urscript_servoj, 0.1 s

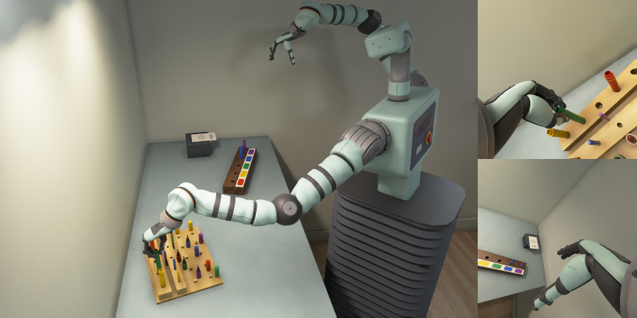R joints 142 40 -89 80 -110 101 -142, 490 21 496, 0 0 -100, 100 0 0, 81, tips 13 -10 103, 18 89 104, 3 90 105. L joints 22 62 28 56 52 -83 47, 416 770 117, 0 0 -100, -51 -86 0, 7, tips 13 -29 105, 20 -49 106, 5 -48 106. Torso joints 240. Base. Camera -313 1270 934, 55 -66 -51, -78 -63 -2
servoj([2.4767, 0.7053, -1.5540, 1.3965, -1.9182, 1.7654, -2.4790]) # right
rq_move(0) # right
set_thumb([0.013, -0.010, 0.103]) # right
set_index([0.018, 0.089, 0.104]) # right
set_middle([0.003, 0.090, 0.105]) # right
servoj([0.3786, 1.0781, 0.4832, 0.9853, 0.9161, -1.4495, 0.8173]) # left
rq_move(233) # left
set_thumb([0.013, -0.029, 0.105]) # left
set_index([0.020, -0.049, 0.106]) # left
set_middle([0.005, -0.048, 0.106]) # left
set_torso([0.240])
set_base([0.000, 0.000, 0.0000])

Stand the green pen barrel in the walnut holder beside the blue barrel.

servoj([0.3742, 1.0998, 0.5162, 1.0770, 0.9911, -1.5673, 0.8278]) # left
rq_move(255) # left
set_thumb([0.013, -0.037, 0.103]) # left
set_index([0.020, -0.047, 0.105]) # left
set_middle([0.005, -0.044, 0.104]) # left
set_base([0.000, 0.000, -0.0003])
